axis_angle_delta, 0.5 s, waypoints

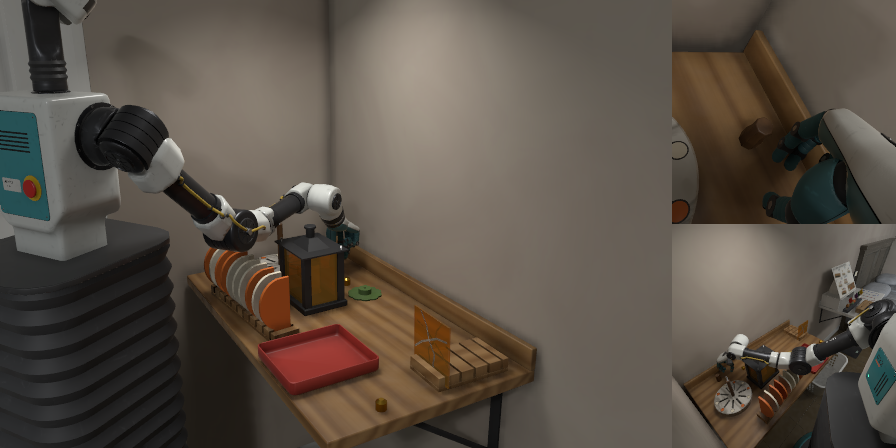R 655 -267 51, 0 0 -100, 100 2 0, 29, tips 15 25 124, 24 69 125, 6 69 125, -10 40 66, -21 39 59. Base. Camera -804 -1035 666, 84 45 -30, 47 -88 -1

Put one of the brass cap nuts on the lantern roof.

position: -6.3 -5.8 0.1; rotation: 0.38 0.09 0.92 29.1; gripper: 3.0; thumb: 0.0 0.0 0.0; index: -0.1 0.0 0.0; middle: 0.0 0.0 0.0; ring: 0.0 0.0 0.0; little: 0.0 0.0 0.0
base: 0.0 0.0 0.0
